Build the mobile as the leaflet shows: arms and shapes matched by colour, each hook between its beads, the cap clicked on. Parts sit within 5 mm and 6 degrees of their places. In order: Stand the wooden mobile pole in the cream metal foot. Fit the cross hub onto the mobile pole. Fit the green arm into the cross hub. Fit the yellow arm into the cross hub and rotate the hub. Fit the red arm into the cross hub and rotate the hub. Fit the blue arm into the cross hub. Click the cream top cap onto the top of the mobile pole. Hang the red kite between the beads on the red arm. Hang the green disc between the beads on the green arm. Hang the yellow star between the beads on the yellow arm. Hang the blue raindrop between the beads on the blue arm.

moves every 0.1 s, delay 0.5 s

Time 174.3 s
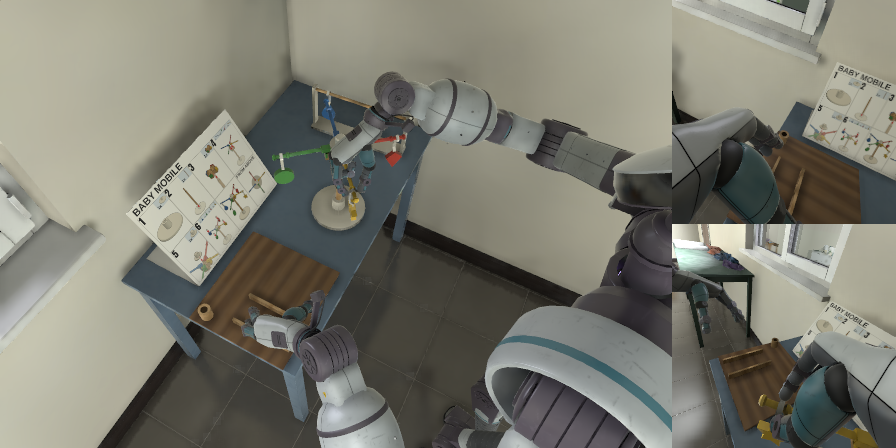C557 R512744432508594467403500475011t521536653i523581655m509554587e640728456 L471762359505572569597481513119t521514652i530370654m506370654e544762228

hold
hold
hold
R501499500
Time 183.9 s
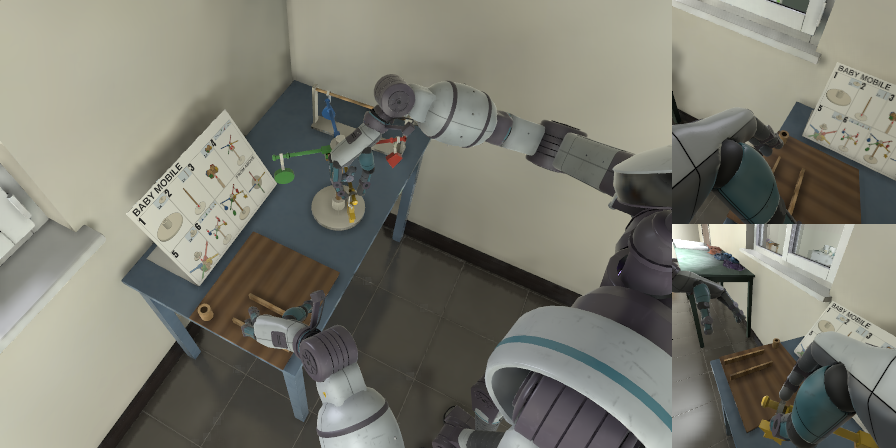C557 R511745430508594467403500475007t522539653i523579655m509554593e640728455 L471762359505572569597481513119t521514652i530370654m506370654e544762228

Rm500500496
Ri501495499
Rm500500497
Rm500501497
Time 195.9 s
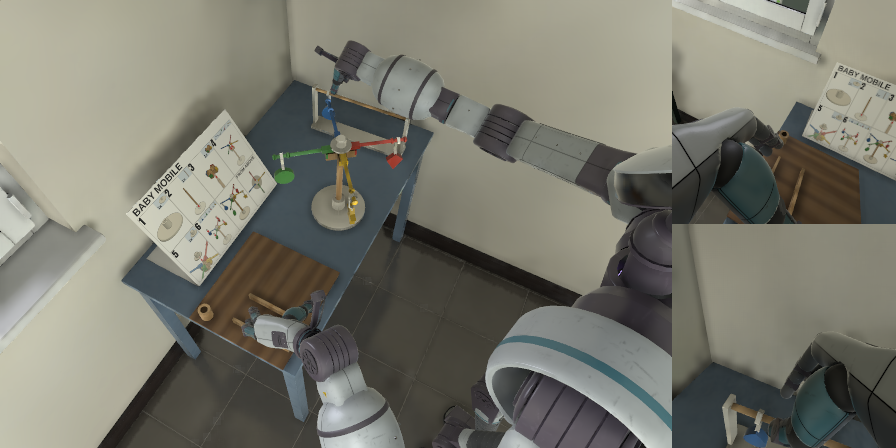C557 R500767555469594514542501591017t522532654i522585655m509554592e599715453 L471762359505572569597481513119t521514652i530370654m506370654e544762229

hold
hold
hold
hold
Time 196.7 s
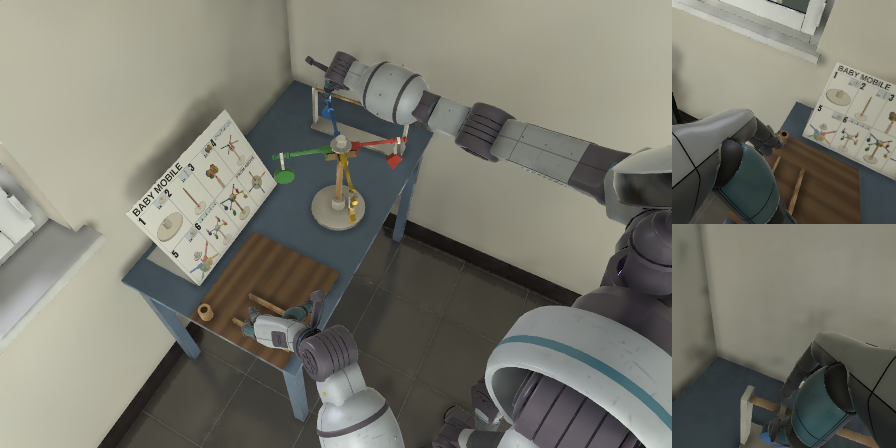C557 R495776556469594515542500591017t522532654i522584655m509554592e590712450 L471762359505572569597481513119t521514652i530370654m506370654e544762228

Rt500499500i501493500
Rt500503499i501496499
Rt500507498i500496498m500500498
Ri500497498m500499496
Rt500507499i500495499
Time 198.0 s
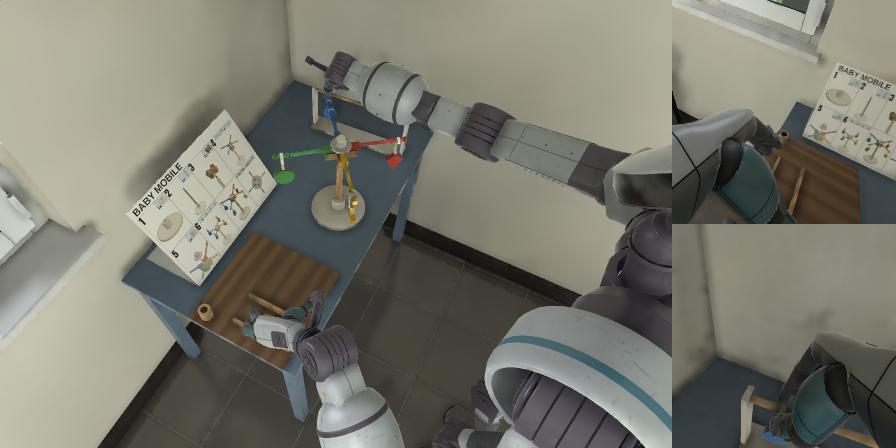C557 R495776556469594515542500591006t521537654i524574656m509554586e590712450 L471762359505572569597481513119t521514652i530370654m506370654e544762228

R508486517
R507479516
R504466510
R502458505e508487511
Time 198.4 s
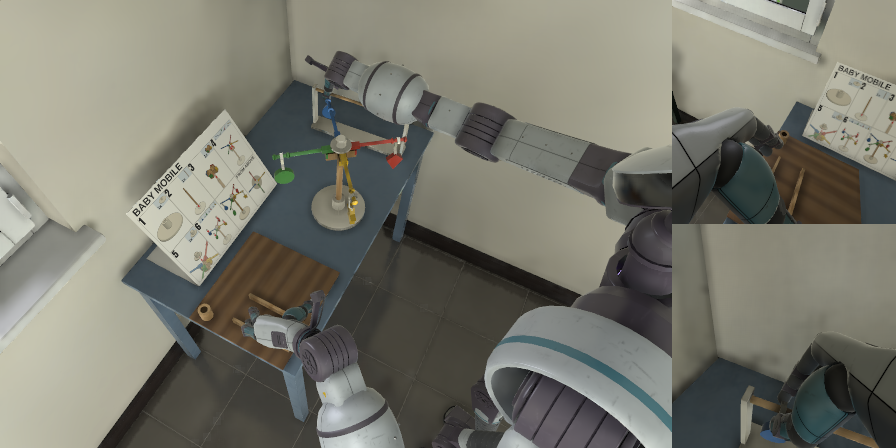C557 R495773556469594515542500591007t521537654i524574656m509555585e591711451 L471762359505572569597480513119t521514652i530370654m506370654e544762229

R501456503e507486511
R501455501500499500500e506487510
R499457498499497500500e507490509
R497465493499491500500
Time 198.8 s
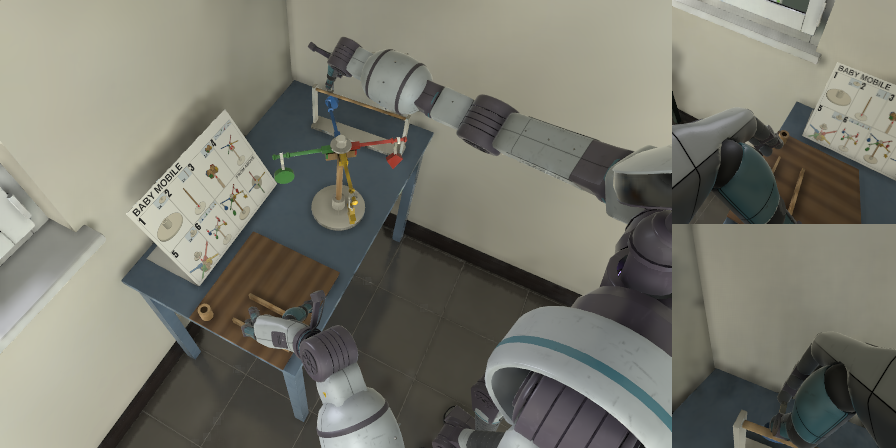C557 R498764562469594515542500591007t521537654i524574656m509555585e592707454 L471762359505572569597481513119t521514652i530370654m506370654e544762228

R496477487499485500500
R495486483500482500500
R495489482500481500500
R495493482500480500500
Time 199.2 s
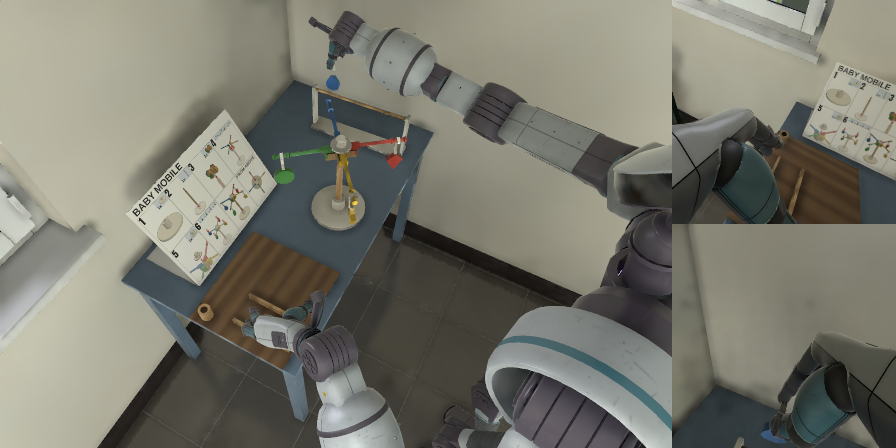C557 R498745563469594515542499591007t521537654i524574656m509555585e596701458 L471762359505572569597481513119t521514652i530370654m506370654e544762228

R495495483500481501500
R495495484499481501500
R494496484499481501500
R494496485499481501500e513500504
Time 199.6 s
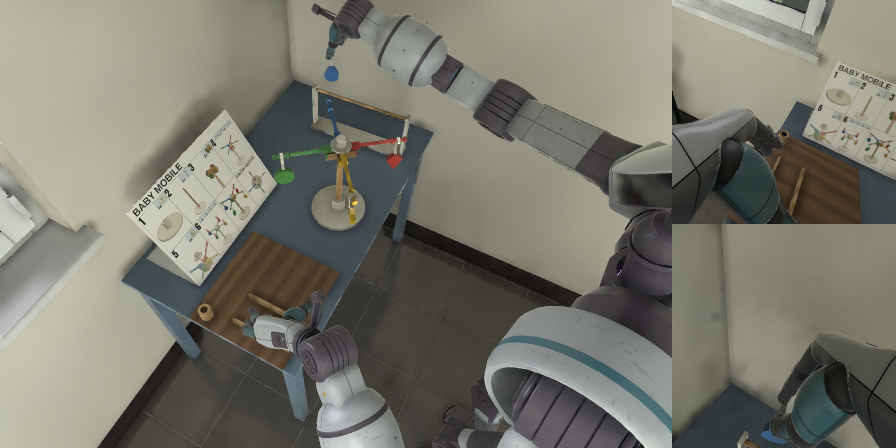C557 R496735557467594508522499598007t521537654i524574656m509555585e604705461 L471762359505572569597481513119t521514652i530370654m506370654e544762228

R495497485499481501500
R495496485499481501500t502506498m500500499
R495497485499481501500
R495497486499481501500
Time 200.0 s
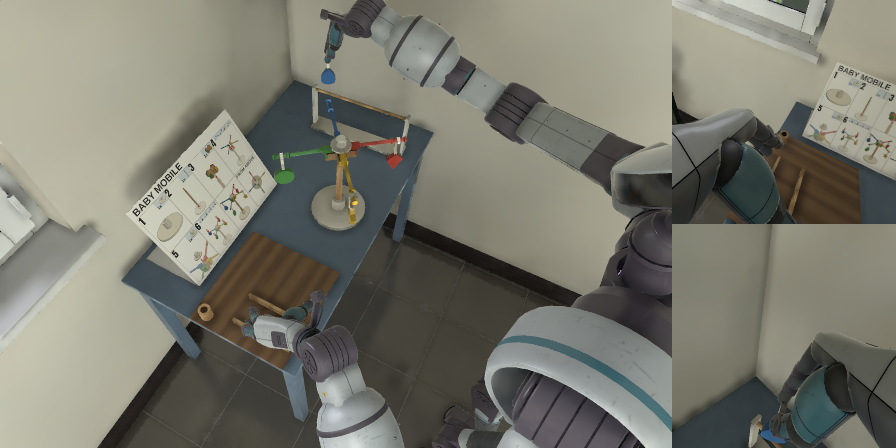C557 R494733549466594499494499600007t521537654i524574656m509555585e611708462 L471762359505572569597480513119t521514652i530370654m506370654e544762228

R495498486499481501500
R495498486500481500500
R495498486500481500500
R495497486499481501500
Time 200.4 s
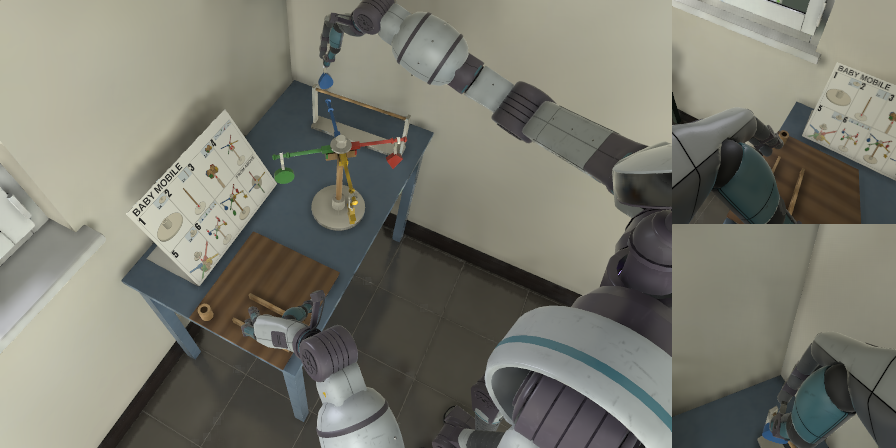C557 R492731542468594489467499594007t522537653i524574656m509555584e615707463 L471762359505572569597481513119t521514652i530370654m506370654e544762228

R495497486499482501500
R495497486499482501500
R494497485499481500500
R495497485499481500500
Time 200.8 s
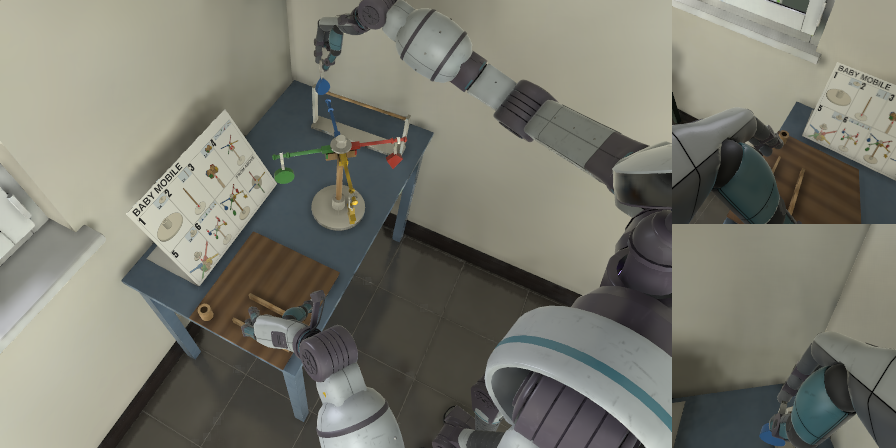C557 R490730536472594481442499582007t522537653i524574656m509555584e615706464 L471762359505572569597481513119t521514652i530370654m506370654e544762228

R494497484499481500500
R495497485500482500500
R495497485500482500500
R496498484499482500500
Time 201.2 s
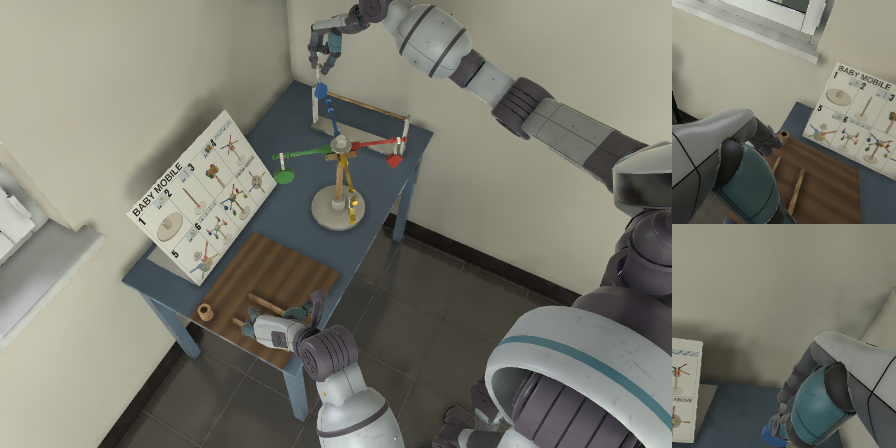C557 R488729529478594474422499563007t522537653i524574656m509555584e611704464 L471762359505572569597481513119t521514652i530370654m506370654e544762229

R496497483499482500500
R497498482500481500500
R497498482500481500500
R500500482499482500500
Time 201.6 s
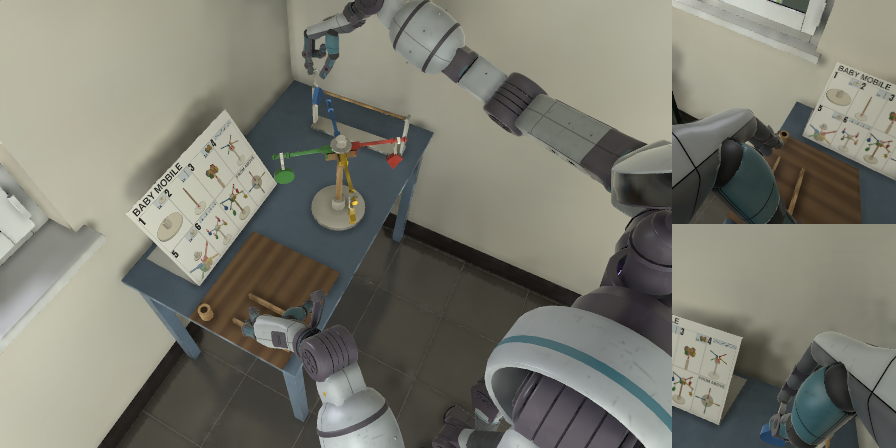C557 R487728522486594469408500539007t522537653i524574656m509555584e605700463 L471762359505572569597481513119t521514652i530370654m506370654e544762229

R502502481499482500500e487488498
R504508483500483499500e489491498
R504514486500485499500
R503520491499491499500
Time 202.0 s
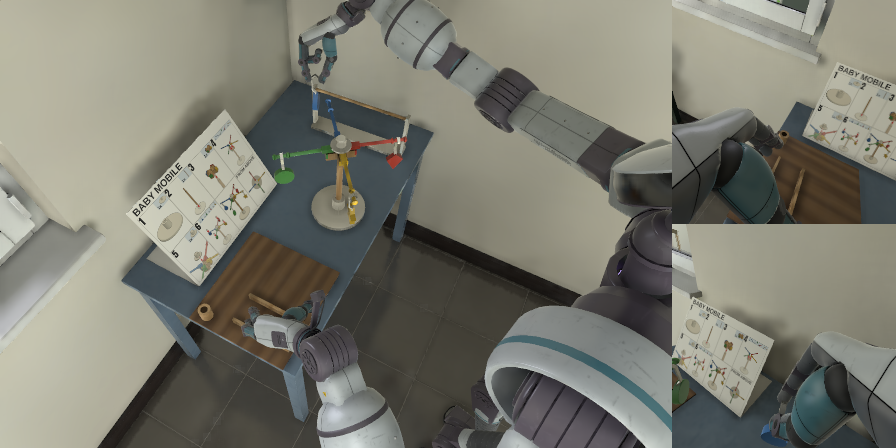C557 R485727515495594466401499513007t522537653i524574656m509555584e598696462 L471762359505572569597481513119t521514652i530370654m506370654e544762229

R501518496499496500500
R501512500
hold
hold
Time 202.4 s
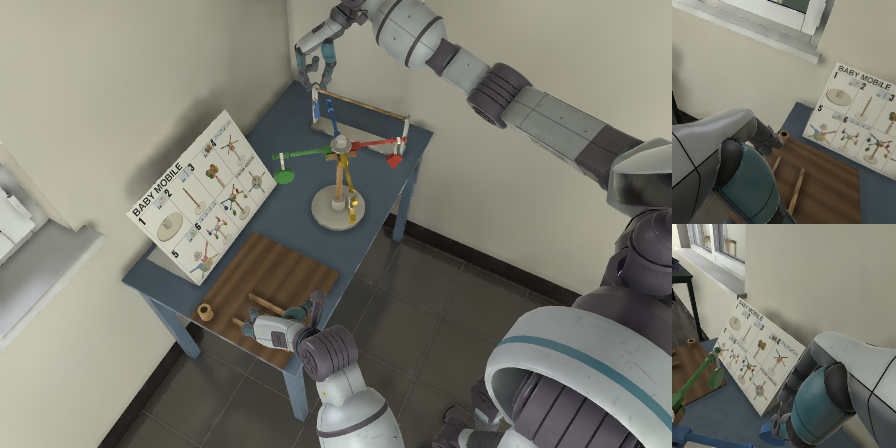C557 R487729507504594466401500487007t522537653i524574656m509555584e593693460 L471762359505572569597481513119t521514652i530370654m506370654e544762228

R500499499
hold
R502501500t500505499
R508502501
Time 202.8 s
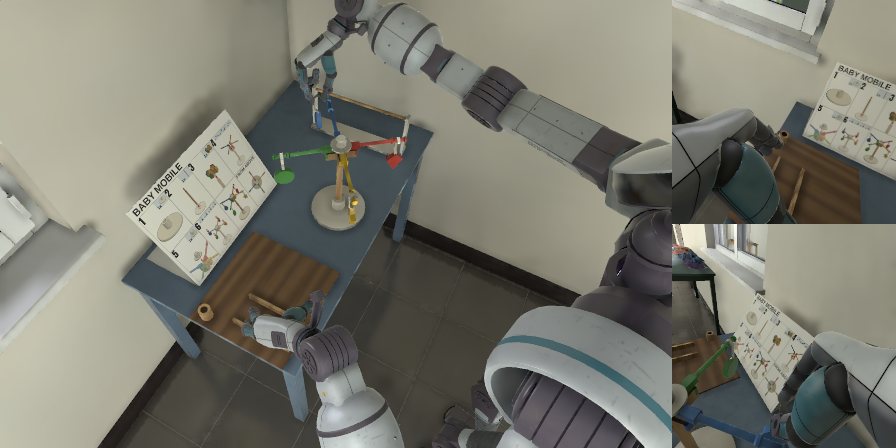C557 R487736506506594466402500481007t522537653i524574656m509555584e592694459 L471762359505572569597481513119t521514652i530370654m506370654e544762229

R515504502500499500500
R518505503
R516506503500499500500
R510509502
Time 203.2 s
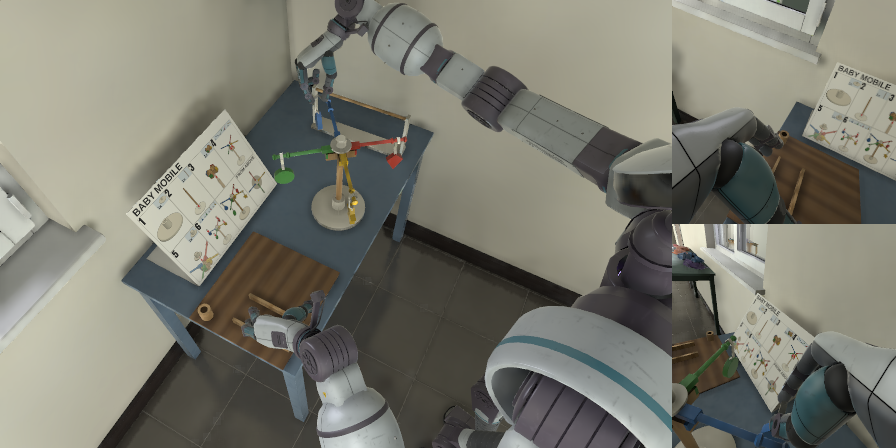C557 R487735505506594466402500481007t522537653i524574656m509555584e592694459 L471762359505572569597481513119t521514652i530370654m506370654e544762228

R503512501
R499512500
R499511500
hold
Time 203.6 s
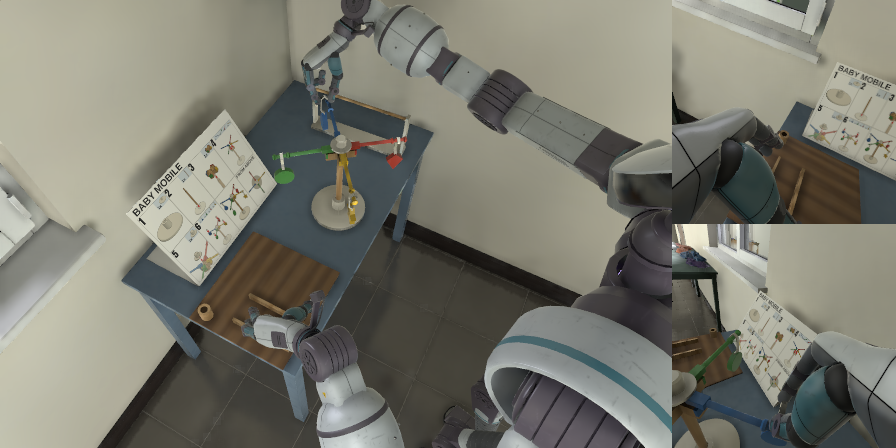C557 R493737506507594466402500480007t522537653i524574656m509555584e599699461 L471762359505572569597481513119t521514652i530370654m506370654e544762228

R501502500
hold
hold
Rt500504500i500495499
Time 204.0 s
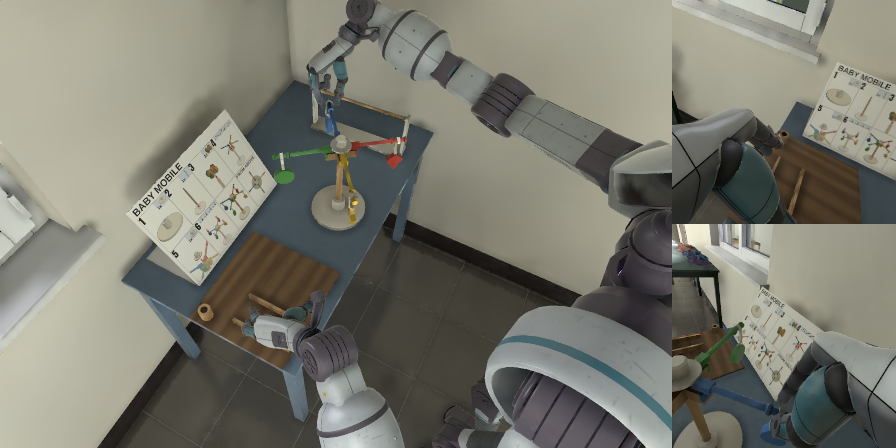C557 R495742507507594466402500480007t522537653i524574656m509555584e599700460 L471762359505572569597481513119t521514652i530370654m506370654e544762228

Rt500501500i500498500
Rt500500499i500501500
Rt500500499
Rt500499500i500501500
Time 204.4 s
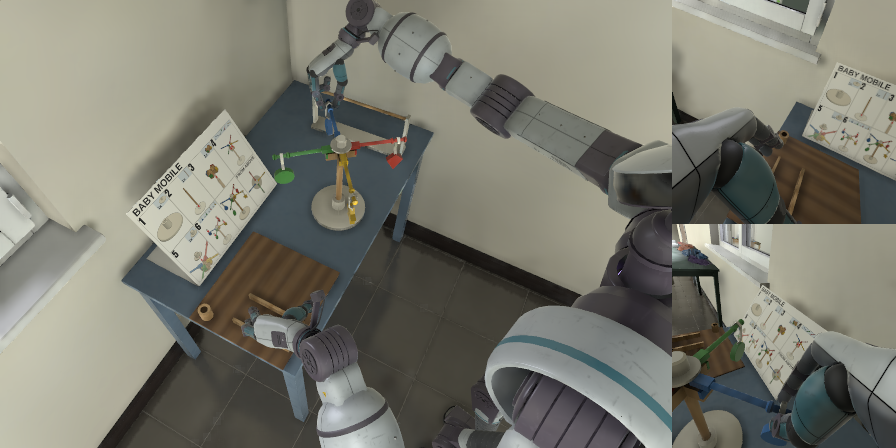C557 R495743507507594466402500480007t522537653i524574656m509555584e599701460 L471762359505572569597481513119t521514652i530370654m506370654e544762228

Ri500501499
Rt501497500i500503499
Rt500494500i499508499m500500502
Ri499508500m500500503
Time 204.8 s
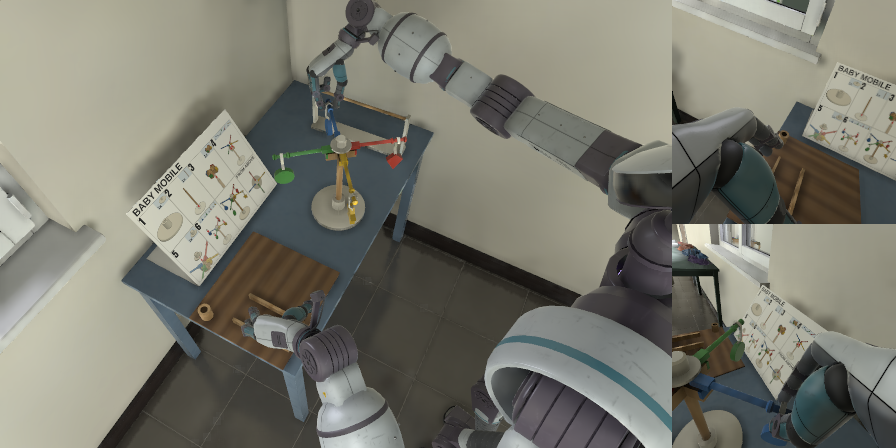C557 R495743507507594466402500480009t522536653i524575656m509555584e599701460 L471762359505572569597481513119t521514652i530370654m506370654e544762228

Rt499497500m500501504
Rt499500500m500501504
Rt500502500m500500503
Rm499500503
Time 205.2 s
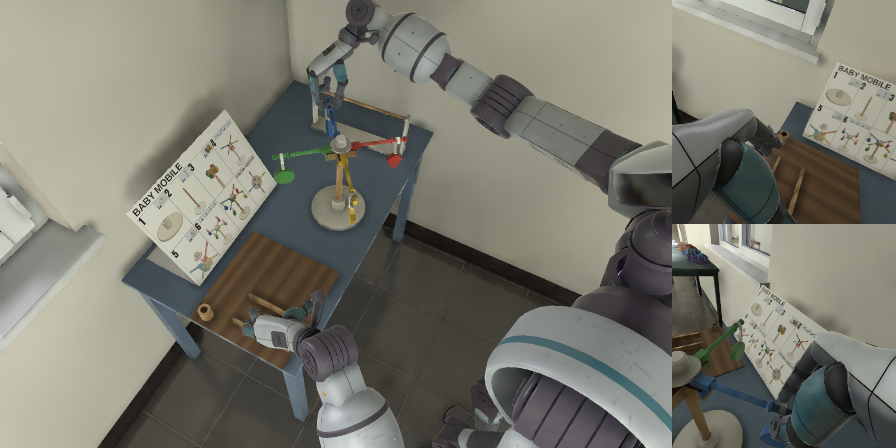C557 R495743507507594466402500480012t522534653i524577655m509555584e599701460 L471762359505572569597481513119t521514652i530370654m506370654e544762228

hold
Rt500501500m500500502
R500498500t500499500i500501500
R500487500t500495500i499505500m500499502
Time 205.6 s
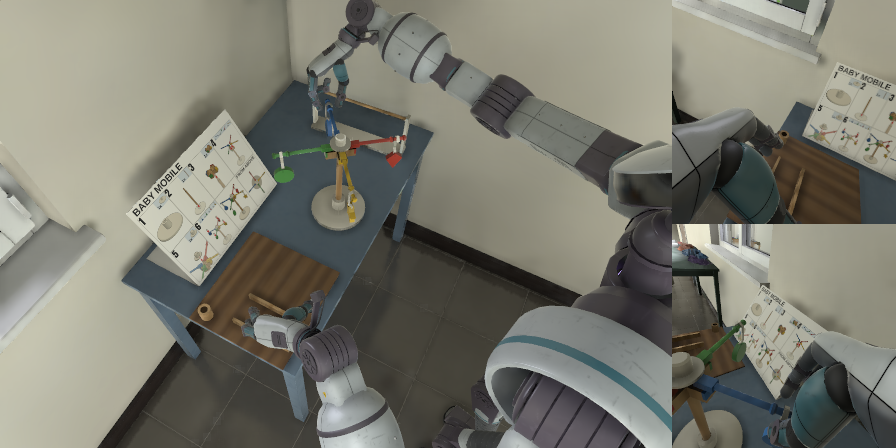C557 R495743507507594466402500480019t521530653i523584655m509556589e599701460 L471762359505572569597481513119t521514652i530370654m506370654e544762228

R502473500t500492500i499508500
R513465498503501502500t500489500i499510500
R527467496505502504500t500490500i499509500
R541479495509503506500e565527510
R545489494512503509500e574530506
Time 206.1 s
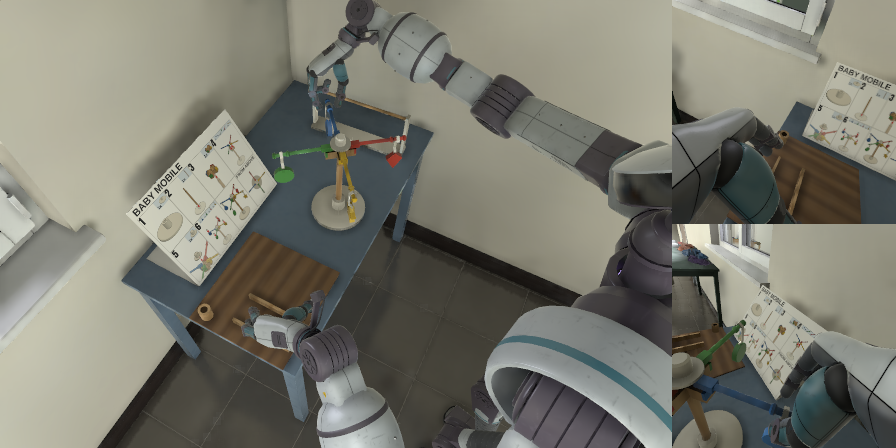C557 R495741507507594466402500480019t521530653i523586655m509555592e599700460 L471762359505572569597480513119t521514652i530370654m506370654e544762228

R543497493514503510500
R538501492514502509500
R536501492514502509500
R538501492514502508500
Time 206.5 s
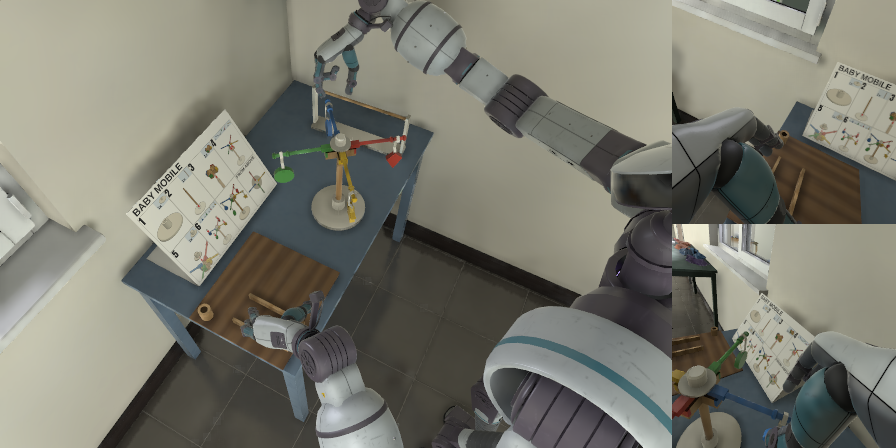C557 R504728506501597474402496482036t521519653i522597655m508554593e616706464 L471762359506572569597480512119t521514652i530370654m506370654e544762228

R544502492513502507500
R550501491510501505500
R553502493503502502500
R552502495495502500500
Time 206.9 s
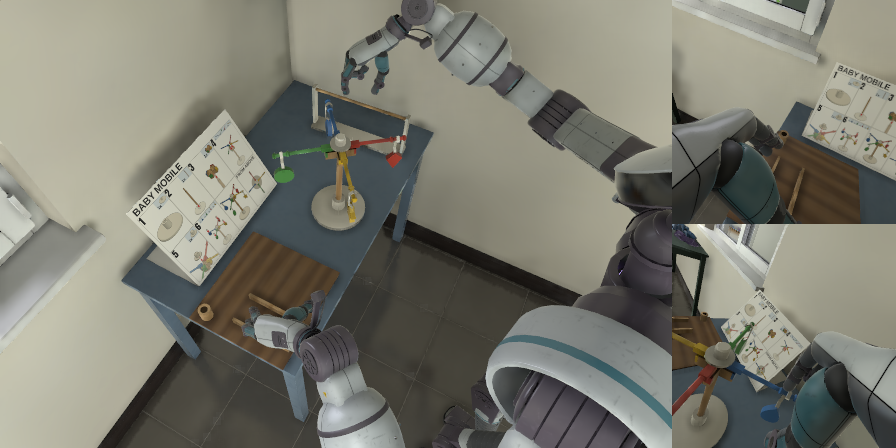C557 R521728504487599496402486484038t521518653i521598655m508554593e645716463 L471762359506572570597480512119t521514652i530370654m506370654e544762228

R551503496490502499500
R551502496489502498500
R548502496491502499500
R542501496494501500500
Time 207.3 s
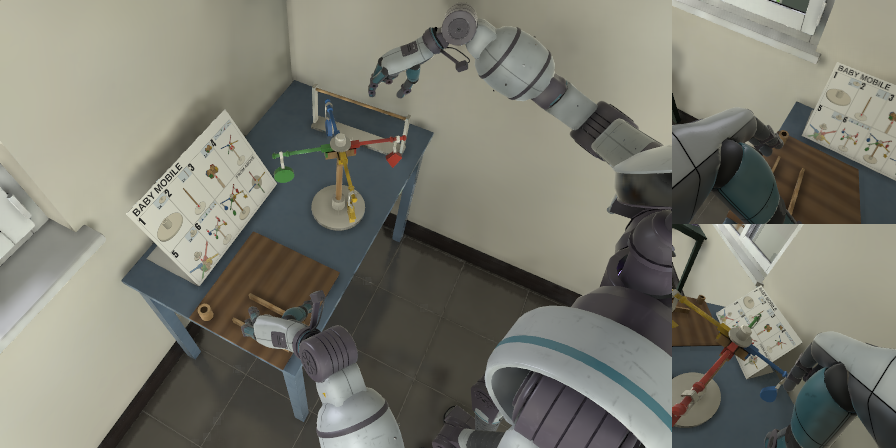C557 R541728501480597511403481485038t521518653i521598655m508554593e673718458 L471762359506572570597480512119t521514652i530370654m506370654e544762228

R532502497498501500500
R522501498
R510501499500500500500
hold
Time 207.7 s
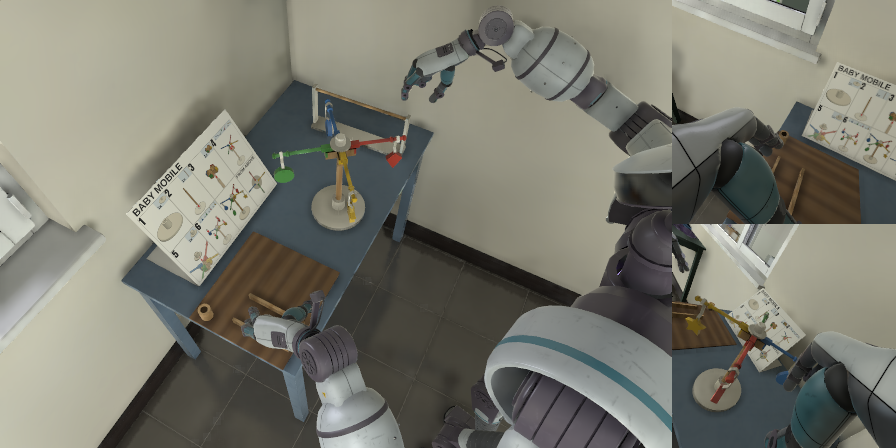C557 R562729498480598500402480491038t521518653i521598655m508554593e693714454 L471762359506572569597480512119t521514652i530370654m506370654e544762228

R500501500499500500500
hold
hold
hold
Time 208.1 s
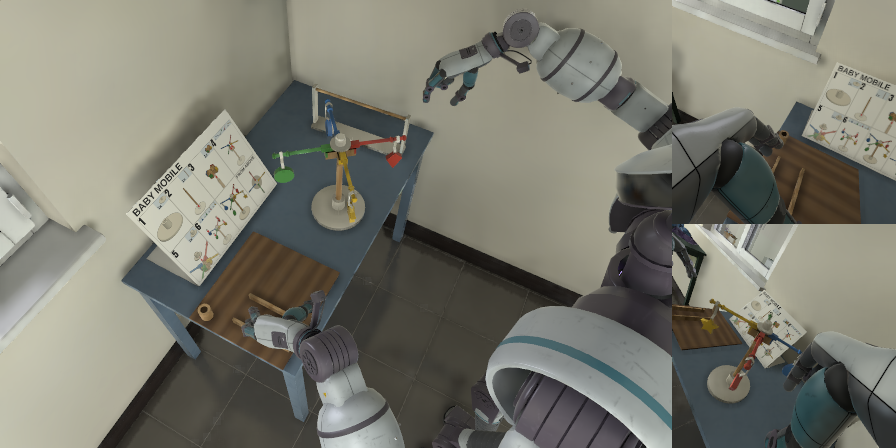C557 R573729497479598499402479492038t521518653i521598655m508554593e703710450 L471762359505572569597481513119t521514652i530370654m506370654e544762228

hold
hold
hold
hold
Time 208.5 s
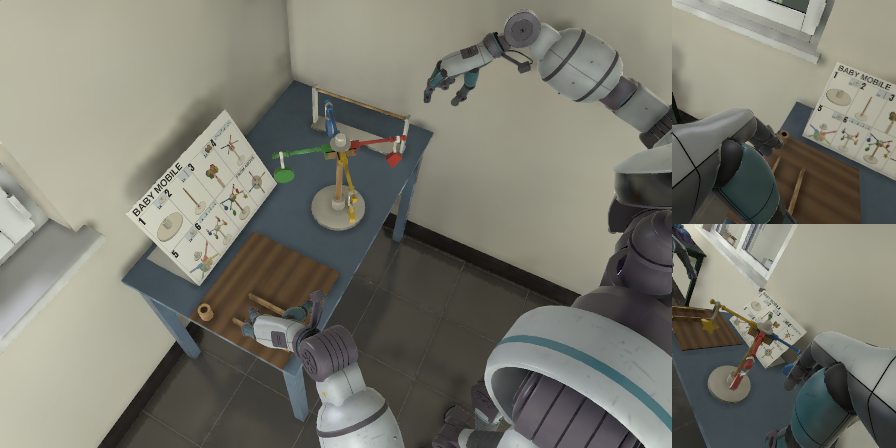C557 R573729497479598498402479492038t521518653i521598655m508554593e703711450 L471762359505572569597481513119t521514652i530370654m506370654e544762228

hold
hold
hold
hold
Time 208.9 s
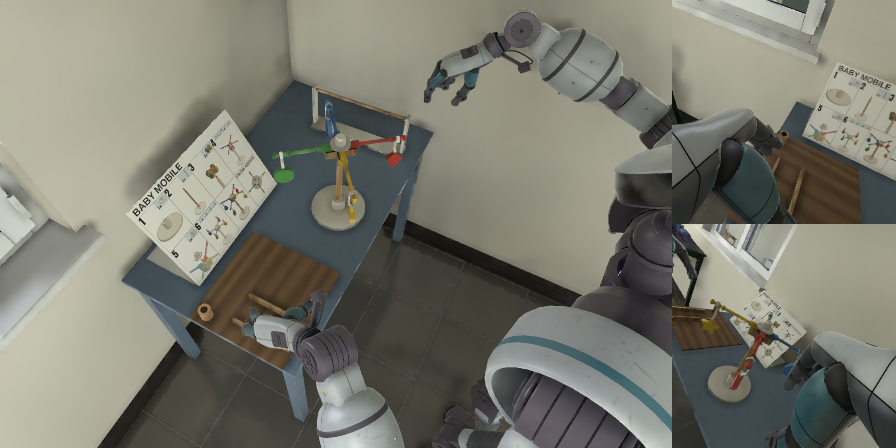C557 R573729497479598498402479492038t521518653i521598655m508554593e703711450 L471762359505572569597481513119t521514652i530370654m506370654e544762228

hold
hold
hold
hold
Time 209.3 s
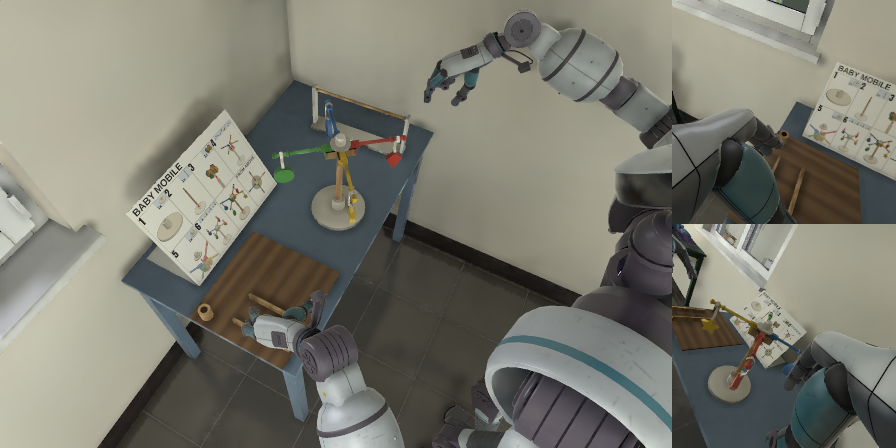C557 R573729497479598498402479492038t521518653i521598655m508554593e703711450 L471762359505572569597481513119t521514652i530370654m506370654e544762228

done
